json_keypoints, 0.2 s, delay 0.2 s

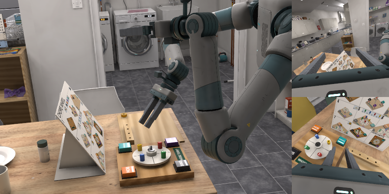R 593 -6 124, 57 35 -75, 51 -86 -1, 39. L 573 206 539, 70 -70 -14, -71 -70 -11, 128. Base. Camera 484 1402 738, 7 -94 -33, -100 -5 -6
{"right": {"points": [524.9, -47.6, 213.9, 577.6, 19.6, 124.6, 608.0, -31.4, 123.8]}, "left": {"points": [488.3, 289.6, 556.2, 520.0, 154.5, 531.2, 625.2, 257.4, 546.8]}, "base": [0.0, 0.0, 0.000]}

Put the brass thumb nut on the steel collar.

{"right": {"points": [588.3, -143.3, 227.6, 625.8, -99.8, 118.1, 643.2, -156.6, 117.6]}, "left": {"points": [488.2, 289.6, 556.5, 520.0, 154.6, 531.2, 625.2, 257.5, 546.9]}, "base": [-0.2, 0.0, 0.000]}
